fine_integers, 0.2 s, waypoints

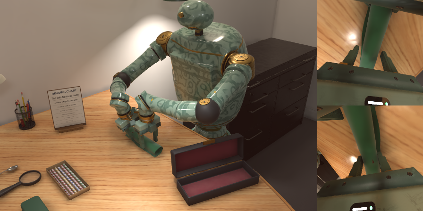R 462 -56 779, -33 0 -95, 95 0 -33, 41. L 460 50 786, -5 0 -100, -100 0 5, 62. Base. Camera 1132 997 1584, -54 -70 -47, -78 62 -3
46173,-5583,77916,-20406,-20447,3429,4121,45983,5018,78606,21981,-21940,-450,6187,0,0,0

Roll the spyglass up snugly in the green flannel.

46706,-5611,77840,-19193,-19244,5236,3219,46175,5013,78131,22959,-22920,1960,4987,-2,-9,1
